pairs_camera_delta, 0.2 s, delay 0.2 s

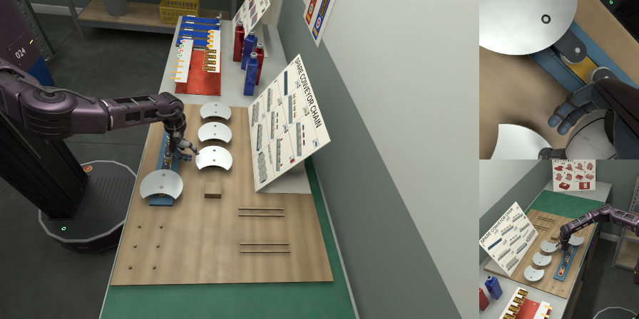R -158 -16 820, 63 46 63, -78 41 48, 22, tips 12 22 104, 20 57 105, 5 57 105, -8 34 55, -18 33 50. Base. Camera 1527, 11 -61 -78

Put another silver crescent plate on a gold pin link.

position x=+17 y=+8 z=+10 rotation rx=+0.5 ry=+9.5 rz=-7.2 grip=+1 thumb thumb_x=+0 thumb_y=+0 thumb_z=+0 index index_x=+0 index_y=+0 index_z=+0 middle middle_x=+0 middle_y=+0 middle_z=+0 ring ring_x=+0 ring_y=+0 ring_z=-1 little little_x=+0 little_y=+0 little_z=-1 | base forward=+0 left=+0 turn_left=+0.0
